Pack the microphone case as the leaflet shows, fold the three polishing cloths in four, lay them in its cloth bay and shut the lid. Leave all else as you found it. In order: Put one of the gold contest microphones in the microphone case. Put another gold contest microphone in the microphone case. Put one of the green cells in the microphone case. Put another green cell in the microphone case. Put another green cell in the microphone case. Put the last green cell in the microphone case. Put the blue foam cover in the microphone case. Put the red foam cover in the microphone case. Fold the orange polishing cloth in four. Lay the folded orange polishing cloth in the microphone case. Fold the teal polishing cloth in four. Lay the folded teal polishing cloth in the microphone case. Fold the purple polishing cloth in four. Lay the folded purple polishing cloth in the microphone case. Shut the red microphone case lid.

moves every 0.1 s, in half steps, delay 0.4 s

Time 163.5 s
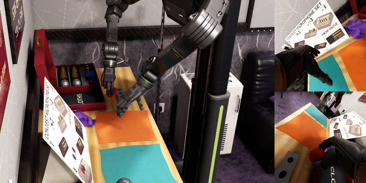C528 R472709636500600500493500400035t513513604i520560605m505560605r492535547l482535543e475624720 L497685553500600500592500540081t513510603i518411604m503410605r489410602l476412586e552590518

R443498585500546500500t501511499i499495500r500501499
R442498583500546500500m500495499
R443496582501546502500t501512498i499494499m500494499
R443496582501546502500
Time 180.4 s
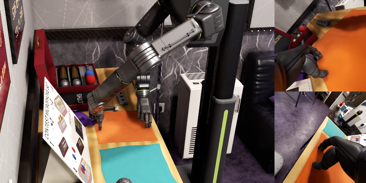C528 R515727596500600500515500401044t512511604i520567605m505567605r492534555l483533550e500662689 L463726588500600500515500401043t513489604i520432606m505433605r492466555l482467550e510628547

R501502502t501508500i500496500m500496500 Lt500491499i500504499m500504500r500500499
R501504502t501517497i500492499m500492498r500500498l500500498 Lt501481497i499509499m500508499r500500498l501500498
Rt502526494i499486498m500487497 Lt502471492i499515497m500514496
Rt502527491i499484497m500486496r500500497l500500498 Lt502474491i499515497m500514496r500500497
Ri499487497m500489497l500500498 Lt502483494i499512498m500511498l500500498
Rt500505499i500493499m500494499r499500498 Lt500499501i500504500m500504501r500500498
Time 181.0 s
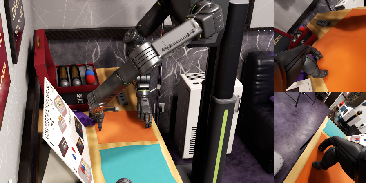C528 R515727596500600500515500401041t512513604i520567605m505566605r492534555l483533550e500663689 L463726588499600500515500401040t513486604i520434605m505434605r492466555l482467550e510628547

Rt500497503i500499500m500499501 Lt499506504m500501502r500500498l500500498
Rt499489506i500503502m500504503r500500501l500500501 Lt498522507i502491503m500492504r500500504l500500503
Rt499483506i501507502m500508503 Li501491502r500499504
Rt499483505i501508503m500508503r500500502 Lm500493502
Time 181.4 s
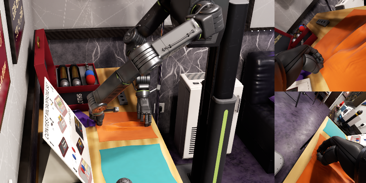C528 R515727596500600500515500401000t515541597i519550603m505551601r492534552l482533547e500663689 L463727588500600500515500401000t515458597i519450603m505449601r492466552l482467548e510628547

Rt499487502i501509502r500500502l500500501 Li501494501m500495501r500500501
Rt499489502i501509502l500500501 L501502502m500495501
Rt499490501i501509501m500503501r500500502l500500501 Lt500503501
Rt499491501i501508501m500504501l500500501
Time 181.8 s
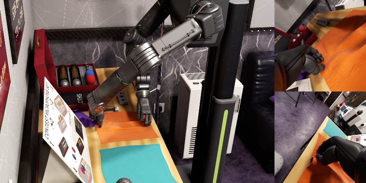C528 R515727596500600500515500401007t514533602i519550603m505553604r492533553l482533547e500663689 L463727588500600500515500401015t513474603i520446605m505445604r492466554l482467549e510628547

R501500502i501508501l500500502 L501498502
Lt500503501i500497501m501497502
Rt499494501i501505501
Rt500496501 Lt500502500
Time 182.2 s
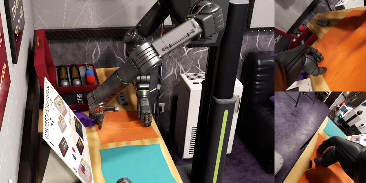C528 R515727596500600500515500401021t513523604i519556605m505557605r492533555l482533548e500663689 L463726588500600500515500401023t513478604i520442605m505442605r492466555l482467550e510628547

Rt500497501
Rt500496501i501504501m500503501 Lt500500499i500503499m500499500
Rm500502500 Lt500498500
R502504499t500497500m500501500
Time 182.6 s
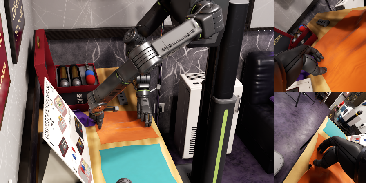C528 R515727596500600500515500401030t512517605i520561605m505559605r492533555l482533550e500663689 L463726588500600500515500401027t513480605i520440606m506441606r492466555l482467550e510628547

R503504493i500502500 Lt500496499i500503499m500502499
R503504490t500498500i500502500m500499500 Lt501489497i499506499m499506498r500500498l500500499
R503504488 Lt501485496i499508499m499509498l501500498
R503504488t501501500 Lt501490497m500506498r500500497
R503504488 Lt500497500i500503500m500503500l501500498
R503504488t501502499 Lt499512503i501493501m500494502r500500502l500500502
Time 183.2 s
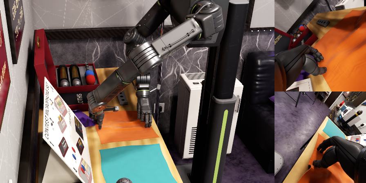C528 R515727595500600500515500401032t512516605i520560606m505561605r492533555l482533550e500663689 L463726588500600500515500401022t513478604i520444605m506442605r492466555l482467550e510628547

R503504488t500503499i500502500 Lt499512503l500500502
R503504490t500503499
Rt500503500 Ll500500501
Rt500503500i500499500m500498500
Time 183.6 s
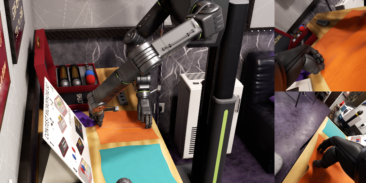C528 R516727593500600500515500401032t513515605i520560606m505560605r492533555l482533550e500663686 L463726588500600500515500401005t514467602i519450604m505449603r492466552l483467547e510628547

Rt500507499i499496499m500496499r500501498l501500498 Lm501498500
R501500502t501512498i499493499m500494498r500500497
Rm500495498 Lm501498501
R501498502t501508498i500495499m500496499r500500498l501500498
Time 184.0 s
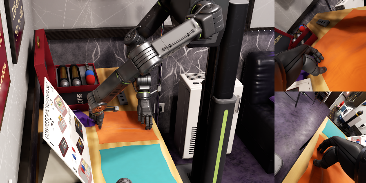C528 R516727591500600500515500401029t513518604i520560605m505559605r492533555l482533550e500663685 L463726588500600500515500401022t513478604i520443605m505444605r492466555l482467550e510628547

Rt500505499i500496500m500497500r500500498
Rm500497500r500500498l500500498 Lm500499501
Rt499500500m500499500r500500498l500500498
Rt499498501m500499501r500500498l500500498
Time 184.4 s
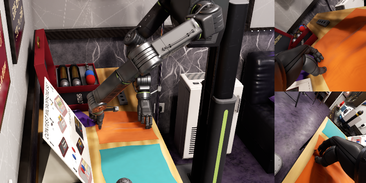C528 R516727591500600500515500401012t514529603i519554604m505553603r492533553l483533548e500663685 L463726588500600500515500401023t513478604i520443605m506443605r492466555l482467550e510628547

Rt499496501m500500501r500501498l500501499 Lm499498500
Rt500496501i500501500m500501501r500501500 L501498502t500502500i500498500m499496500
R502500506t500495502i501504501m500504501r500500502l500500501 L501496502m499495500
R501500509t500492502i501507501m500508501r499501504l500499503 L501492502t500503500i500497500m500494500
R500500510t500490501i501509501m500510501r499500504 L502490503m500497500
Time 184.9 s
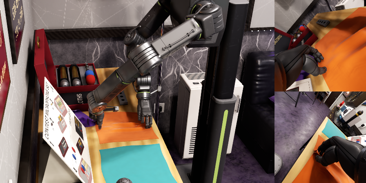C528 R516727591500600500515500401008t513530602i519551604m505550604r492533550l482533545e500663685 L463726588500600500515500401023t513478604i520443605m506443605r492466555l482467550e510628547

R500500510t500493500m500506500r500500504 L504492502t500504500i500497500
R500500510t500491500i500509500m500506500l500500501 L504494502500498500500t500503500
R500500510t500494500i500506500m500502500l500500501 L504498499t500504500i500497500m500499500
R500500510t500494500i499508500m500505500l500500502
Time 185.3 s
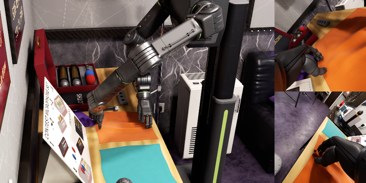C528 R516727592500600500515500401019t513524604i520555605m505556605r492534552l482533547e500663685 L463726588500600500515500401029t513481604i520440605m505438605r492466555l482467550e510627547

R500500510t500496500i499507500 L504498499500498500500t500503500i500497500m500497500
R500500510t500495500i500508500m500506500 L504498502500496500500
R500500510t500496500i500507499m500505500 L504498502t500504500i500496500m500496500
R499500508t500495500i500506499m500504500 L504498502
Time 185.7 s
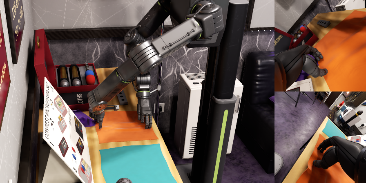C528 R516727593500600500515500401034t513516604i520563605m505562605r492534555l482533548e500663687 L463725588500600500516500401034t512484604i520438605m505437605r492466555l482467550e510626546

R500500507i500502500m500503500 L503498500500498500500
Rt500497500i500498501 L503498500
R501500504i500496501m500502500
hold
